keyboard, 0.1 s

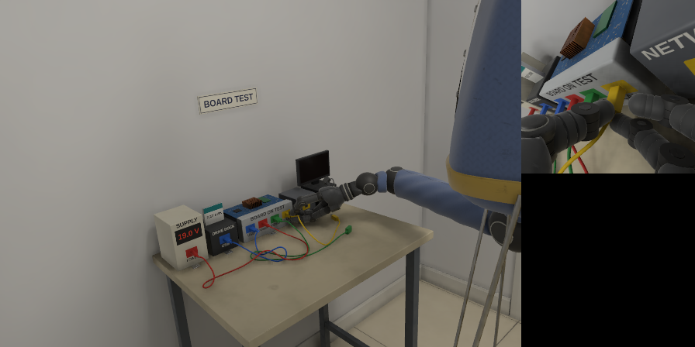R 67 529 1247, -93 35 12, 36 76 54, 2, tips 0 -5 174, 15 27 160, -15 12 180. Base. Camera 585, -3 29 96, 100 10 0

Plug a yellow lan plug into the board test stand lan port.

> x2
